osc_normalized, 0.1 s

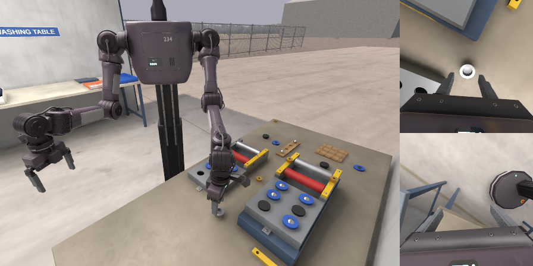R 490 -393 165, 0 0 -100, -93 38 0, 110. L 599 176 51, -1 0 -100, 83 -56 0, 56. Base. Camera 1063 45 619, -87 12 -48, 14 99 0

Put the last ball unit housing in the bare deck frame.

[0.000, 0.000, 0.000, 0.000, 0.000, 0.000, -1.00, 0.000, 0.000, 0.000, 0.000, 0.000, 0.000, -0.01, 0.000, 0.000, 0.000]
